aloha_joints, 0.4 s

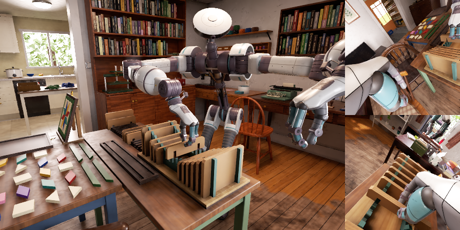R joints 115 19 -98 93 85 -48 0, 706 176 135, 1 -7 -100, 27 96 -6, 8, tips 20 43 154, 30 72 154, 6 72 154. L joints 109 66 -71 63 108 -72 -47, 805 616 280, 0 0 -100, -76 65 0, 17, tips 19 -40 153, 30 -78 155, 6 -78 155. Torso joints 427. Base. Camera 1430 637 487, -77 -58 -26, -59 80 -1
[1.907, 1.155, -1.235, 1.095, 1.887, -1.261, -0.825, 0.15, 0.019, -0.040, 0.153, 0.030, -0.078, 0.155, 0.006, -0.078, 0.155, 2.001, 0.335, -1.708, 1.615, 1.480, -0.832, -0.004, 0.07, 0.020, 0.043, 0.154, 0.030, 0.072, 0.154, 0.006, 0.072, 0.154, 0.427, 0.000, 0.000, 0.000]

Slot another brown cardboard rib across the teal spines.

[1.905, 1.156, -1.235, 1.095, 1.888, -1.260, -0.826, 0.15, 0.019, -0.040, 0.153, 0.030, -0.078, 0.155, 0.006, -0.078, 0.155, 1.978, 0.329, -1.733, 1.600, 1.460, -0.799, -0.006, 0.00, 0.021, 0.056, 0.150, 0.030, 0.065, 0.151, 0.006, 0.065, 0.151, 0.427, 0.000, 0.000, 0.000]
